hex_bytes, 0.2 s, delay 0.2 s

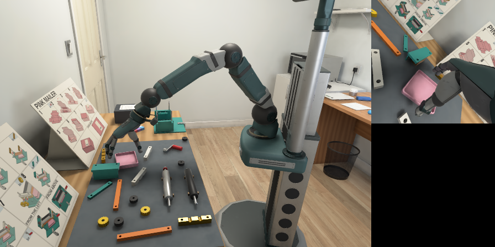R -230 476 818, 0 100 -1, -94 0 -33, 96, tips 15 -11 123, 24 105 124, 6 106 125. Base. Camera 527, 0 39 92, 100 -1 0

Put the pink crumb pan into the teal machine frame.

804802870800800800000800800800800800800800800800800800800
